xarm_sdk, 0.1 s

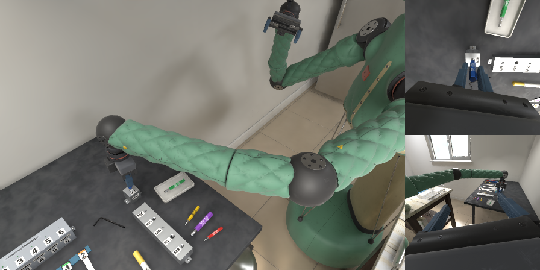R 513 -55 365, 23 97 -7, 95 -21 22, 110. L 979 496 94, 0 0 -100, -67 74 0, 22. Camera 661 1010 798, 11 -73 -68, -99 -14 -1
right.set_servo_cartesian([513.0, -54.8, 365.0, 108.1, -76.6, 149.3])
right.set_gripper_position(850)
left.set_servo_cartesian([978.7, 496.2, 94.5, -180.0, 0.1, -137.8])
left.set_gripper_position(173)

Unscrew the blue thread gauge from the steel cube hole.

right.set_servo_cartesian([512.8, -54.8, 365.0, 107.7, -76.5, 149.6])
left.set_servo_cartesian([978.0, 496.0, 94.4, -179.9, 0.1, -166.3])
